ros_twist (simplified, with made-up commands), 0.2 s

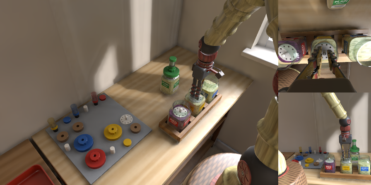R 403 -368 153, -1 0 -100, 0 -100 0, 17. Base. Camera 101 336 854, 51 -51 -70, -71 -70 -1

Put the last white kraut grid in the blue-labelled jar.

twist: {linear: {x: -0.002, y: 0.005, z: 0.061}, angular: {x: 0.00, y: 0.00, z: 0.00}}
gripper: {position: 0.017}
cmd_vel: {linear: {x: 0.000, y: 0.000}, angular: {z: 0.00}}
